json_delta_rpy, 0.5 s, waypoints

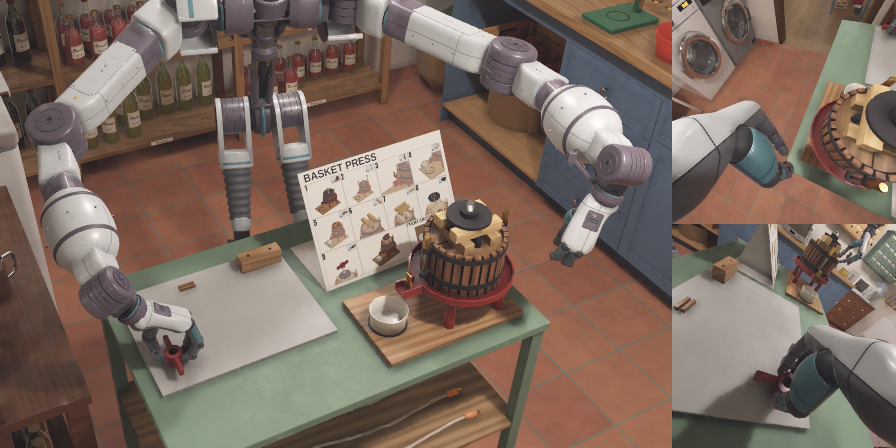R 772 -343 45, 0 0 -100, -2 100 0, 30, tips 21 30 153, 31 80 155, 6 80 155. L 821 511 246, -53 -3 -85, -76 47 45, 3, tips 21 -41 153, 24 -76 155, 9 -54 93. Base. Camera 2112 -333 1449, -76 20 -62, 23 97 3

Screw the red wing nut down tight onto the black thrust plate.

{"right": {"position": {"x": -15.4, "y": 169.2, "z": 85.4}, "rotation": {"roll": 3.5, "pitch": -10.9, "yaw": -1.5}, "grip": 0.12, "thumb": {"thumb_x": 2.3, "thumb_y": 26.5, "thumb_z": -7.2}, "index": {"index_x": -1.0, "index_y": -17.8, "index_z": -5.4}, "middle": {"middle_x": 0.5, "middle_y": -9.4, "middle_z": -3.4}}, "left": {"position": {"x": -0.7, "y": 0.4, "z": 0.2}, "thumb": {"thumb_x": 0.0, "thumb_y": 0.2, "thumb_z": 0.0}, "index": {"index_x": -0.1, "index_y": 0.0, "index_z": 0.0}, "middle": {"middle_x": 0.0, "middle_y": -0.7, "middle_z": -0.7}}, "base": {"forward": 0.0, "left": -0.1, "turn_left": 0.0}}
